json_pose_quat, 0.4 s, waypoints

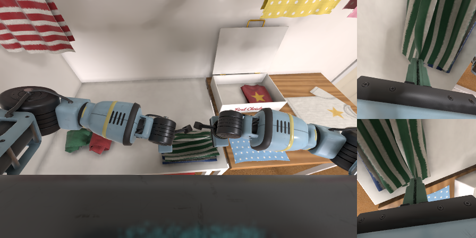R 435 -149 193, 33 2 -94, 94 6 33, 3. L 413 51 194, 34 2 -94, -94 -6 -34, 3. Base. Head 0 55. Camera 144 0 737, 57 0 -82, 0 -100 0
{"right": {"position": [0.435, -0.149, 0.193], "rotation": [0.116, 0.676, 0.718, 0.121], "gripper": 0.003}, "left": {"position": [0.413, 0.051, 0.194], "rotation": [0.127, -0.717, 0.675, -0.118], "gripper": 0.003}, "base": [0.000, 0.000, 0.000], "head": [0.000, 0.959]}

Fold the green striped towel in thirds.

{"right": {"position": [0.411, -0.151, 0.170], "rotation": [0.150, 0.670, 0.711, 0.154], "gripper": 0.004}, "left": {"position": [0.388, 0.049, 0.170], "rotation": [0.160, -0.711, 0.669, -0.147], "gripper": 0.004}, "head": [0.000, 0.957]}
